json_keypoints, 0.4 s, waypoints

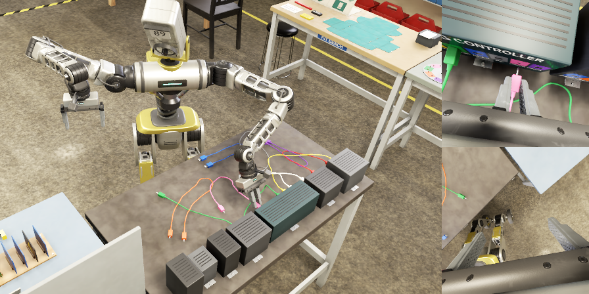R 320 -338 337, 0 0 -100, 0 -100 0, 110. L 540 272 60, 42 23 -88, 49 -87 0, 15. Base. Camera 1575 -195 1289, -73 21 -65, 22 97 8
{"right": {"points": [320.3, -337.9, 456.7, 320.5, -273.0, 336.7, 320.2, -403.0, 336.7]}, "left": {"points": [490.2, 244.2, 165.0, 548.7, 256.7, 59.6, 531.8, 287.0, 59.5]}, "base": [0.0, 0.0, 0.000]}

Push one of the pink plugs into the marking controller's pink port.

{"right": {"points": [320.4, -338.0, 456.8, 320.5, -273.0, 336.8, 320.3, -403.0, 336.9]}, "left": {"points": [509.9, 255.6, 166.1, 564.4, 274.0, 60.3, 554.6, 291.4, 60.2]}, "base": [-0.2, 0.0, 0.000]}
